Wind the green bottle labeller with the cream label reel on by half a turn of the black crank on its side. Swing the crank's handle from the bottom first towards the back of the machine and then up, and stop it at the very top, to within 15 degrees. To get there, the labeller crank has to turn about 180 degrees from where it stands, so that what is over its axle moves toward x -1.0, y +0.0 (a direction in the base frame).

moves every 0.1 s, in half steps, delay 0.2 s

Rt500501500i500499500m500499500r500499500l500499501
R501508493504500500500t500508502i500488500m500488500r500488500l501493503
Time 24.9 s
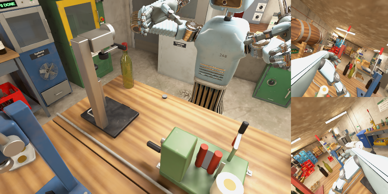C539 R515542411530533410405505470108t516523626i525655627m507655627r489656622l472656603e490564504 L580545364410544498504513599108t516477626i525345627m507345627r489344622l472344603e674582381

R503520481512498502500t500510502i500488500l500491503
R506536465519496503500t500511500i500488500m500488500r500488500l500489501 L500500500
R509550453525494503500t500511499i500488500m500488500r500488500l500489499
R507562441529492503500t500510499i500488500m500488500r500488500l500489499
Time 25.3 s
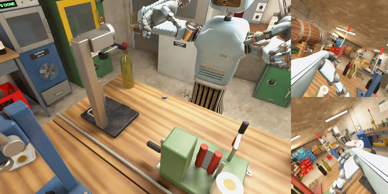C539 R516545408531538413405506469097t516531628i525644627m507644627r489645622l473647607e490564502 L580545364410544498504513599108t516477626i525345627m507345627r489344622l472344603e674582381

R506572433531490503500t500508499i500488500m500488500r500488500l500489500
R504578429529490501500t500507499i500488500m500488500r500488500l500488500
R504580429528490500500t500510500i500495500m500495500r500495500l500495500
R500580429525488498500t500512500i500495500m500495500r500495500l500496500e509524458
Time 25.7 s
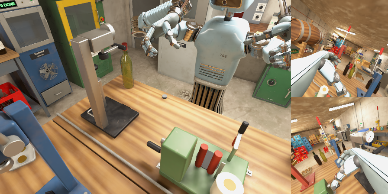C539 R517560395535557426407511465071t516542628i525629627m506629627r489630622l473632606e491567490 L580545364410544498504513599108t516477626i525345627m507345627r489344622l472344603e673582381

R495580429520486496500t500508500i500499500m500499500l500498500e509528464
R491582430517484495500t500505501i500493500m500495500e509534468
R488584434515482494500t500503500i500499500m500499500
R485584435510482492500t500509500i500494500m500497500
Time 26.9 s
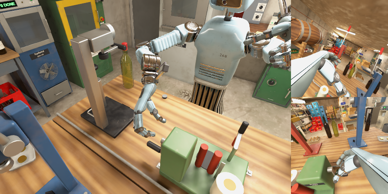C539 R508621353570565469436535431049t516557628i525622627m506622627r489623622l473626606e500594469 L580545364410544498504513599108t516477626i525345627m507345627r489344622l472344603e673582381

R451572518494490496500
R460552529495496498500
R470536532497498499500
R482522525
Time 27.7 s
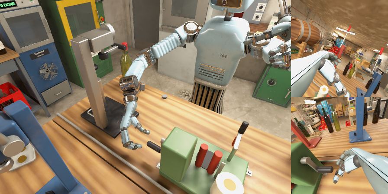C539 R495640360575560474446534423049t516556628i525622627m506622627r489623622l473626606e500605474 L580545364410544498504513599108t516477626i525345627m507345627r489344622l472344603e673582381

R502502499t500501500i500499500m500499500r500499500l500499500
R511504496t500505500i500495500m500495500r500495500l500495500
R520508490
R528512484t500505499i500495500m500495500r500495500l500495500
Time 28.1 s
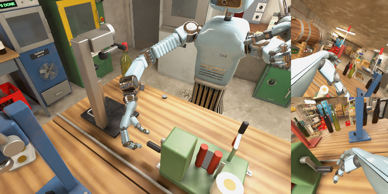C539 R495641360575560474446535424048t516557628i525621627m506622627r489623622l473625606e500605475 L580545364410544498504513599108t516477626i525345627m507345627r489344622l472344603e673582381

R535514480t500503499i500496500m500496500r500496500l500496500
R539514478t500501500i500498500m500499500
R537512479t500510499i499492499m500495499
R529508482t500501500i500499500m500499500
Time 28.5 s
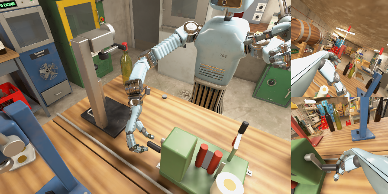C539 R502644356575560474446535424036t516563627i525615627m506616627r489616622l473619606e502607472 L580545364410544498504513599108t516477626i525345627m507345627r489344622l472344603e673582381

R522504485
R515502490t500496500
R510502494
hold
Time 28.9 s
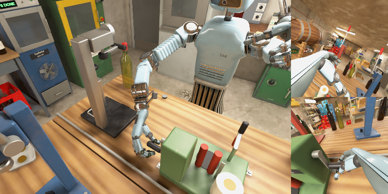C539 R508645352575560474446535424033t516564627i525613627m506614627r489615622l473618606e505608468 L580545364410544498504513599108t516477626i525345627m507345627r489344622l472344603e673582381

hold
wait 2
Ri500492500m500492500r500493500l500492500
Ri500489500m500484495r499484497l499485501
Rm500484495r499484496l499485500
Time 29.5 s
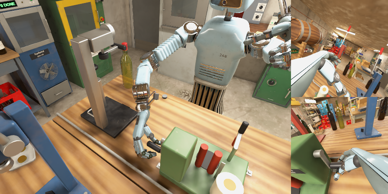C539 R509646352575560474446535424032t516564627i525612627m506613627r489614622l473616606e505608468 L580545364410544498504513599108t516477626i525345627m507345627r489344622l472344603e673582381

Rm499485494r500485495l501486499
Rm499486493r500486494l503487497
Ri500498500m499486492r500486494l503487497
Rm500487493r500487493l503488496
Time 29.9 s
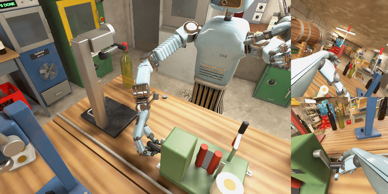C539 R509646352575560474446535424019t516564627i525603627m506594621r488596618l472599606e505608468 L580545364410544498504513599108t516477626i525345627m507345627r489344622l472344603e673582381

Rm500490495r501488492l503488495
Rr501489493l503489494
Ri500499499m500498499r501493496l502492494
hold
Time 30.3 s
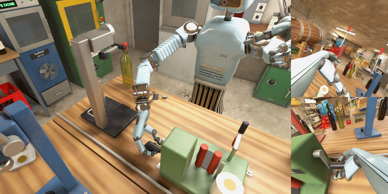C539 R509646352575560474446535424010t516564627i525603628m505578612r489577607l477581599e505608468 L580545364410544498504513599108t516477626i525345627m507345627r489344622l472344603e673582381

Ri500500499
Rl500499499
Ri500501500
hold
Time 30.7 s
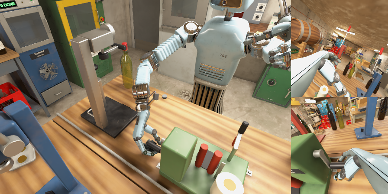C539 R509646352575560474446535424010t516564627i525603627m505578612r489574606l478577595e505608468 L580545364410544498504513599108t516477626i525345627m507345627r489344622l472344603e673582381

R501496502i500500501
hold
Ri500498501
hold
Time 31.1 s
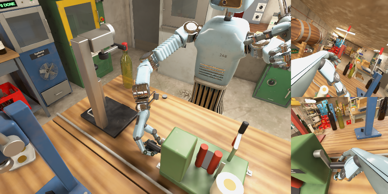C539 R509645352575561474446535424011t516564627i525604628m505578612r489574606l477576595e505608468 L580545364410544498504513599108t516477626i525345627m507345627r489344622l472344603e673582381

Ri499497500
R499498496498500501500i499497499
R494498490494500502500i499497498
R487496484491500506500i500498497
R481492475490500506500i501500497
R477484468488500509500i502503498m499500499
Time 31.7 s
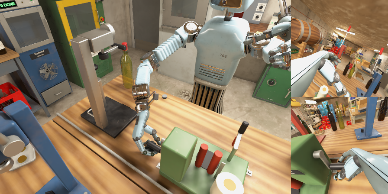C539 R508645351575561473445533423009t516564627i524601628m505578612r489574606l477576595e506609468 L580545364410544498504513599108t516477626i525345627m507345627r489344622l472344603e673582381

R473476465487500510500i502504500
R475468465485500510500i502504502m499498497
R478458468483502511500i500502503m500496496
R483448473483502511500i499499502m500494495
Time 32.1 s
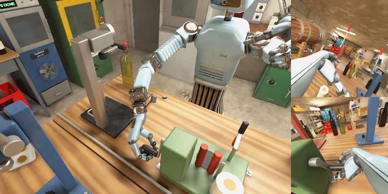C539 R503644344571563468444523420011t516564627i526603625m505579613r489574606l477576595e509608463 L580545364410544498504513599108t516477626i525345627m507345627r489344622l472344603e673582381

R485442478483500511500i498497500m500493494
R488446487484500513500m501495496e492484501
R495448493484502513500i499497499m501499499
R501446502483502511500i499497499m501503503
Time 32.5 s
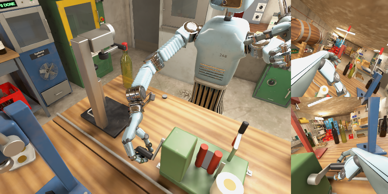C539 R498634337566564460443508418010t516564627i525605628m505575609r489574606l477576595e511605458 L580544364410544498504513599108t516477626i525345627m507345627r489344622l472344603e673582381

R504450511485500510500i499497499m500507506
R511452517485500510500i500497500m500510508
R515456522485500510500m499509506
R519462527485498510500m500505503
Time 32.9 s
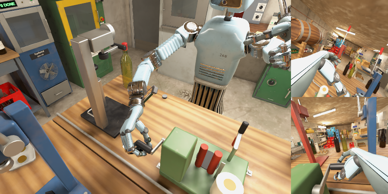C539 R498623336560564452442493419010t516564627i524603627m506577612r489574606l477576595e507604463 L580545364410544498504513599108t516477626i525345627m507345627r489344622l472344603e674582381

R523468532487498510500i501496500m500497497
R526476533486500508500m500493495
R523480532488500507500i500497499
R522488528490498506500i499499499
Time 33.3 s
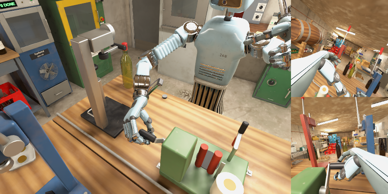C539 R501614341555563445443480420013t516564627i525602628m505584617r489574606l477576595e503607471 L580545364410544498504513599108t516477626i525345627m507345627r489344622l472344603e674582381

R519492527490498506500i498500498
R516496524491498506500i498502498
R512498519493500505500i498503499
R507498512i499503500
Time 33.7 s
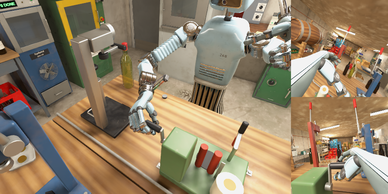C539 R506611347551561440445470422010t516564627i525602627m505578612r489574606l477576595e503614477 L580545364410544498504513599108t516477626i525345627m507345627r489344622l472344603e674582381

Ri501501502
Ri502498502
Ri503495503
Ri502493501
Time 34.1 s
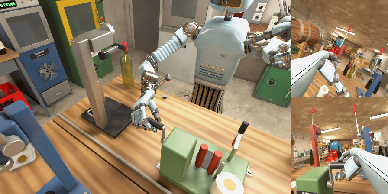C539 R507611350549561438445466424012t516564627i523606627m505578612r489574606l477576595e504618480 L580545364410544498504513599108t516477626i525345627m507345627r489344622l472344603e674582381

Rt500501501i500512498m501533514r499535516l494527511
R500502500t500486502i500525498m501549515r499547515l495551512
R494504502t500479501i498539497m501550511r500549511l498553511
R487506505t500481500i498525499m500529502r501528503l501534501e488490509
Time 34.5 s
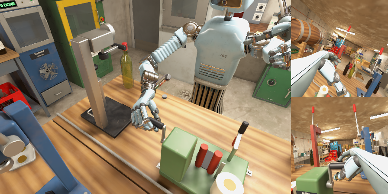C539 R507611350550561438445466423014t516564627i526604629m505584617r489580611l475580599e504617480 L580545364410544498504513599108t516477626i525345627m507345627r489344622l472344603e673582381

R479504513500502500500t500489499i499511499m500514499r500518500l501518497
R468502523500506500500t500497500i500499500m500506499r500512500l500510497
R463502530500514500500t501500498
R456498535500520500500t501501498
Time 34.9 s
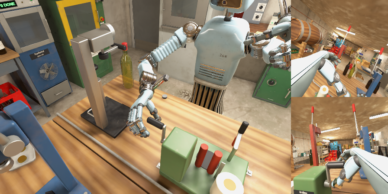C539 R505612351549560437445466424078t516542630i525639627m506634628r489630623l472635608e502616481 L580545364410544498504513599108t516477626i525345627m507345627r489344622l472344603e673582381

R460496540500522500500t500499499
R471494542500524500500
R492492549500520500500
R516492561500516500500
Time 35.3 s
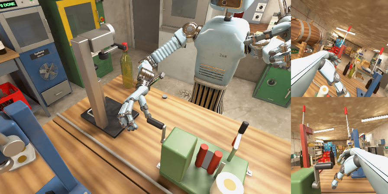C539 R495612358541561432435466432079t516541628i525637627m506637627r489638622l472641606e503622487 L580545364410544498504513599108t516477626i525345627m507345627r489344622l472344603e673582381

R532492565498510501500
R541494559498504501500
R538496545500502500500
R527500530
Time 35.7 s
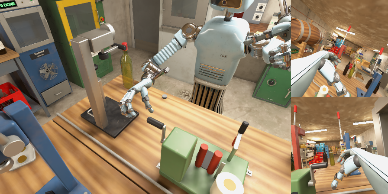C539 R497610370531560426427466441080t516541627i525637627m506637627r489638622l472641606e507631494 L580545364410544498504513599108t516477626i525345627m507345627r489344622l472344603e673582381

R515500516
R507500506
Re493492505
hold
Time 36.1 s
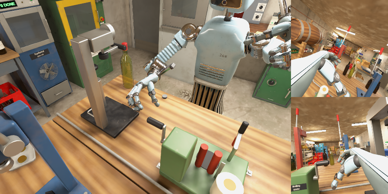C539 R502609378530560426426466442080t516541627i525637627m506637627r489638622l472641606e509634499 L580545364410544498504513599108t516477626i525345627m507345627r489344622l472344603e673582381

hold
hold
hold
hold
hold
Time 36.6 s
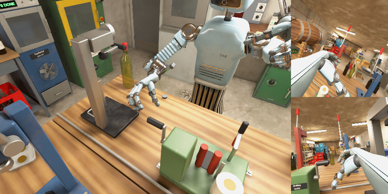C539 R503610378531560426426466442080t516541627i525637627m506637627r489638622l472641606e508633499 L580545364410544498504513599108t516477626i525345627m507345627r489344622l472344603e673582381

R500502500
hold
hold
hold
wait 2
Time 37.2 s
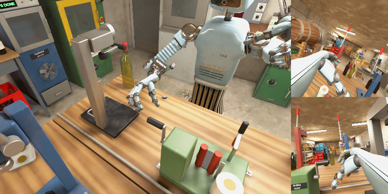C539 R502610378531560426426466442080t516541627i525637627m506637627r489638622l472641606e509634500 L580545364410544498504513599108t516477626i525345627m507345627r489344622l472344603e673582381

hold
hold
hold
hold
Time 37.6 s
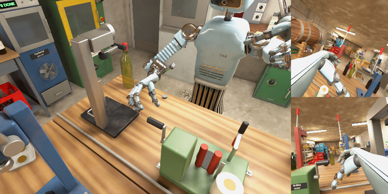C539 R502610378531560426426466442080t516541627i525637627m506637627r489638622l472641606e509634500 L580545364410544498504513599108t516477626i525345627m507345627r489344622l472344603e673582381

hold
hold
hold
hold
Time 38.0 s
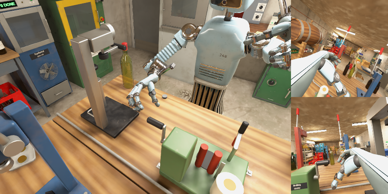C539 R502610378531560426426466442080t516541627i525637627m506637627r489638622l472641606e509634500 L580545364410544498504513599108t516477626i525345627m507345627r489344622l472344603e673582381

done
